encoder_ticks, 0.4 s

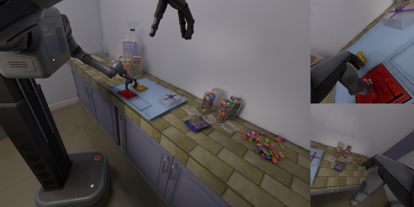R joints 81 79 -44 97 -98 88 -143, 566 -205 1292, 1 0 -100, 100 0 1, 96, tips 17 -11 123, 29 104 124, 6 105 125, -18 105 121. L joints -11 53 -30 116 0 -67 81, 450 341 813, -1 1 -100, -85 -53 0, 60, tips 17 -8 123, 27 -85 125, 6 -85 124, -13 -40 67. Torso joints 716. Base. Camera 423 -712 1345, 19 82 -54, 98 -17 8
2969,2941,1543,3150,930,3046,419,96,17,-11,123,29,104,124,6,105,125,-18,105,121,1922,2646,1709,3372,2046,1284,2964,60,17,-8,123,27,-85,125,6,-85,124,-13,-40,67,716,0,0,2048

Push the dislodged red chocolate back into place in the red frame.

2969,2941,1543,3150,930,3046,420,96,17,-11,123,29,104,124,6,104,125,-18,105,121,1921,2647,1712,3361,2047,1296,2963,60,17,-9,123,27,-85,125,6,-86,124,-13,-40,66,716,0,0,2048
